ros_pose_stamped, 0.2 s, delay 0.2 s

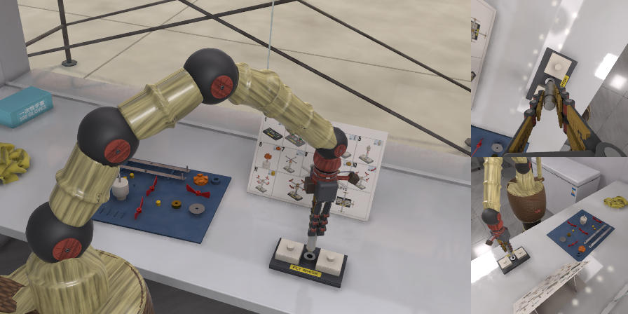R 546 -429 151, 1 2 -100, -87 -49 -2, 23. Base. Camera -560 -587 1094, 78 29 -55, 37 -93 4
pose: {position: {x: 0.5457, y: -0.4288, z: 0.1514}, orientation: {x: -0.864, y: 0.504, z: 0.000, w: 0.010}}
gripper: {position: 0.0231}
base: {forward: 0.0000, left: 0.0000, turn_left: 0.000}

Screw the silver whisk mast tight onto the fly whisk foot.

pose: {position: {x: 0.5448, y: -0.4302, z: 0.1439}, orientation: {x: -0.868, y: 0.496, z: -0.001, w: 0.005}}
gripper: {position: 0.0115}
base: {forward: 0.0000, left: -0.0001, turn_left: 0.000}
